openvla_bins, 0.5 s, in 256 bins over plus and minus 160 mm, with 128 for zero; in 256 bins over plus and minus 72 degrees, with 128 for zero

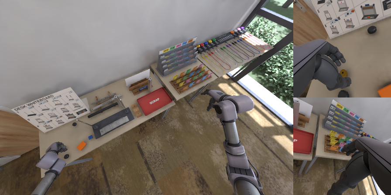R 400 25 659, 0 45 89, 0 -89 45, 96, tips 15 -12 123, 26 105 124, 5 106 125, -16 106 122, -40 102 103. L -664 399 780, 0 45 89, 84 48 -24, 40, tips 15 -19 124, 23 -74 125, 5 -74 125, -11 -40 66, -27 -38 59. Base. Head 0 63. Camera 950, 0 -45 -89

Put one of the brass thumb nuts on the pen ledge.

128 128 128 128 128 128 255 128 128 128 128 128 128 128 128 128 128 128 128 128 128 128 105 134 124 128 128 126 106 128 128 128 128 128 128 128 128 128 128 128 128 128 128 128 128 128 128 128 128
